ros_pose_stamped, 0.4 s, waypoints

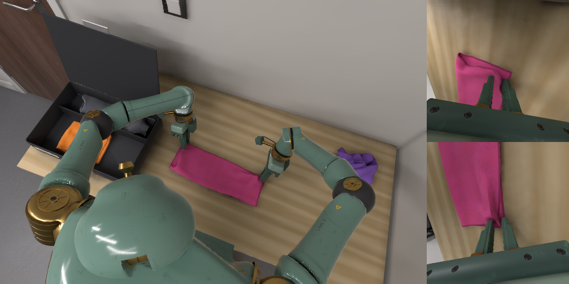R 453 -177 825, -40 16 -90, 92 7 -39, 16. L 465 146 827, -41 -16 -90, 91 -8 -40, 16. Base. Camera 76 -100 1838, 39 13 -91, 36 -93 2
right_pose: {position: {x: 0.4533, y: -0.1766, z: 0.8252}, orientation: {x: -0.677, y: -0.702, z: 0.083, w: 0.206}}
right_gripper: {position: 0.0158}
left_pose: {position: {x: 0.4652, y: 0.1458, z: 0.8273}, orientation: {x: -0.705, y: -0.673, z: 0.206, w: 0.086}}
left_gripper: {position: 0.0162}
base: {forward: 0.0000, left: 0.0000, turn_left: 0.000}

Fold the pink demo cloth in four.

right_pose: {position: {x: 0.4726, y: -0.1791, z: 0.8541}, orientation: {x: -0.681, y: -0.704, z: 0.081, w: 0.185}}
right_gripper: {position: 0.0188}
left_pose: {position: {x: 0.4841, y: 0.1481, z: 0.8562}, orientation: {x: -0.706, y: -0.679, z: 0.185, w: 0.079}}
left_gripper: {position: 0.0200}
base: {forward: 0.0000, left: 0.0001, turn_left: 0.001}
